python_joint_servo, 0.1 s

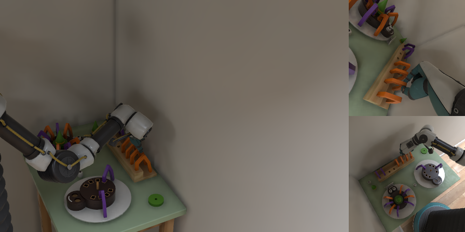R joints 21 28 79 53 -66 -69, 551 -378 109, 30 -16 -94, 59 81 5, 0, tips 15 35 124, 16 56 125, 7 44 73, -10 40 66, -21 39 59. Torso joints 460. Base. Camera -668 -1060 1156, 77 35 -54, 45 -89 7
arm.servo_j([0.365, 0.494, 1.376, 0.931, -1.151, -1.201])
arm.gripper.move(0.000)
arm.move_thumb(0.015, 0.035, 0.124)
arm.move_index(0.016, 0.056, 0.125)
arm.move_middle(0.007, 0.044, 0.073)
arm.move_ring(-0.010, 0.040, 0.066)
arm.move_little(-0.021, 0.039, 0.059)
torso.move(0.460)
base.move(0.000, 0.000, 0.000)

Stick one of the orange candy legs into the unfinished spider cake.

arm.servo_j([0.351, 0.539, 1.503, 0.929, -1.210, -1.097])
arm.move_thumb(0.016, 0.046, 0.121)
arm.move_index(0.018, 0.045, 0.121)
arm.move_middle(0.007, 0.044, 0.070)
arm.move_ring(-0.010, 0.040, 0.063)
arm.move_little(-0.021, 0.039, 0.056)
